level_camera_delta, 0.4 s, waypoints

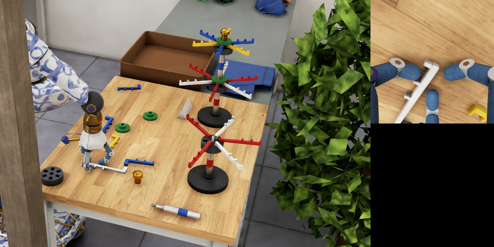R -237 1130 1432, -1 100 0, 25 0 97, 33, tips 0 -25 132, 21 12 132, -21 13 132. Base. Camera 1132, 4 55 84, 100 -7 0

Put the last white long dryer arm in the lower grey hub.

R500500500500500500496t500503501i496498501m503497501 B500500500
